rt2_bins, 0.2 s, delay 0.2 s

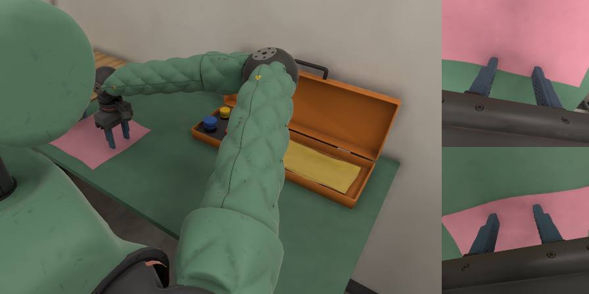R 521 430 32, 0 0 -100, -100 -2 0, 50. L 518 643 32, 0 0 -100, -100 -1 0, 51. Camera -16 -333 714, 64 44 -63, 57 -82 1

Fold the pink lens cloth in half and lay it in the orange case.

0 128 128 126 128 128 128 138 128 128 125 128 128 128 138
